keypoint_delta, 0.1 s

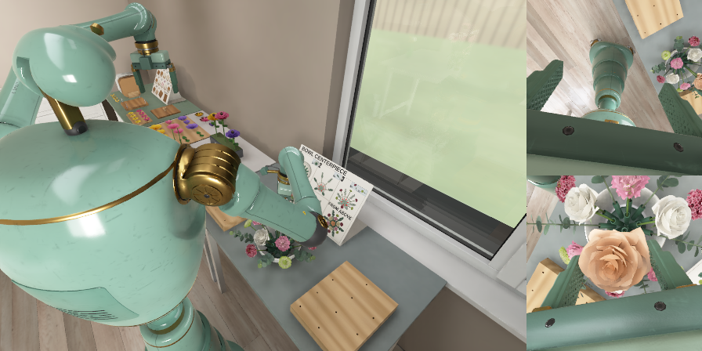R 36 724 752, -20 98 -9, 6 10 99, 71. L -372 323 930, 0 100 0, 99 0 -11, 110. Base. Camera 1816, -2 61 79, 100 3 0

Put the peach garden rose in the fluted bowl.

R500500500500500509499499491 L500500499 B500500500
